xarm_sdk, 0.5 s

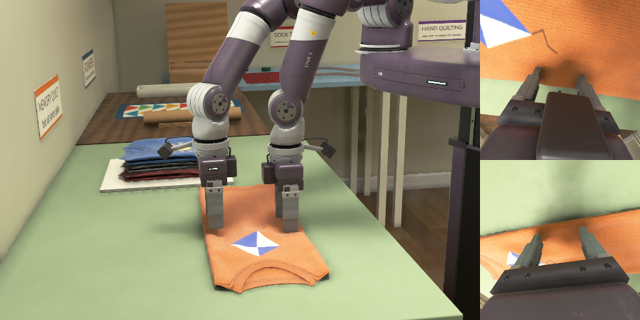R 569 -82 35, -1 1 -100, -37 -93 0, 72. L 438 -28 17, 0 0 -100, -37 -93 0, 72. Base. Camera 1031 908 456, -45 -85 -27, -88 47 -3
right.set_servo_cartesian([569.1, -82.0, 34.7, -179.8, 0.4, -21.6])
right.set_gripper_position(653)
left.set_servo_cartesian([437.8, -28.0, 16.8, -179.9, -0.1, -21.6])
left.set_gripper_position(650)
base.move(0.0, 0.0, 0.0)

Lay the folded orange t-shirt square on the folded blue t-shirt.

right.set_servo_cartesian([569.5, -83.9, 10.9, -180.1, 0.8, -21.6])
left.set_servo_cartesian([437.5, -27.7, 14.2, -179.9, 0.0, -21.6])
